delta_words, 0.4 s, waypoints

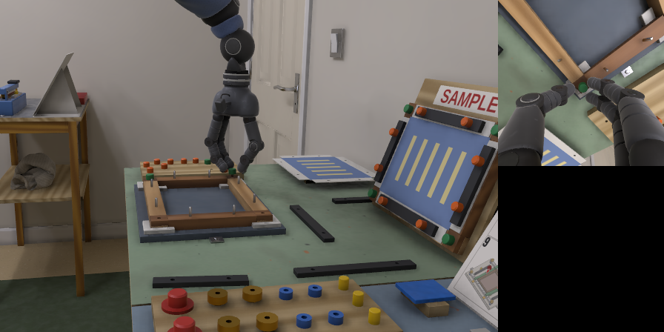R -27 274 1192, 0 100 0, -88 0 47, 19, tips 0 -22 177, 15 20 178, -15 20 178. Base. Camera 339, 1 23 97, 100 -3 0

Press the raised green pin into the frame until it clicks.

R up 16 tipaway 0 open 1t500500500i500500500m500501500 B500500500
